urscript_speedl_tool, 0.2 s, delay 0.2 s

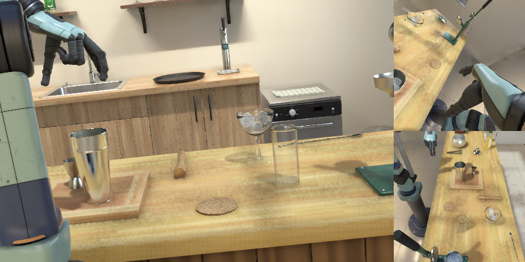R -261 114 1033, 0 100 0, 100 0 0, 96, tips 15 -12 123, 23 106 124, 6 106 125, -10 40 66, -21 39 60. Camera 469, -3 24 97, 99 11 0

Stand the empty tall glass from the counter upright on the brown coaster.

speedl(in_tool([0.143, 0.081, 0.017, -0.10, -0.04, -0.09]), a=5)
rq_move(0)
set_thumb([0.000, 0.000, 0.000])
set_index([0.000, 0.000, 0.000])
set_middle([0.000, 0.000, 0.000])
set_ring([0.000, 0.000, 0.000])
set_little([0.000, 0.000, 0.000])
